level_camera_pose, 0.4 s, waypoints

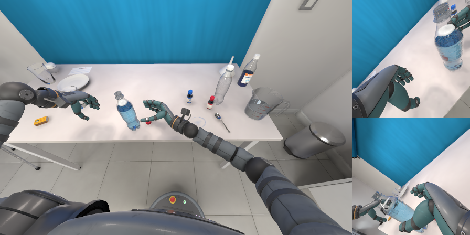R -139 401 340, -100 0 -5, -5 0 100, 86, tips 15 -4 124, 21 97 126, 4 97 125, -12 98 122, -28 98 106. L -380 407 337, 0 100 0, -25 0 -97, 48, tips 15 -15 124, 21 -78 125, 4 -78 125, -12 -79 122, -27 -81 109. Camera 530, 0 80 60, 100 0 0
R465600335400500495495500600086t500500500i500500500m500500500r500500500l500500500 L405602334500600500475500403048t500500500i500500500m500500500r500500500l500500500

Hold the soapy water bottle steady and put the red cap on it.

R459600335400500495495500600086
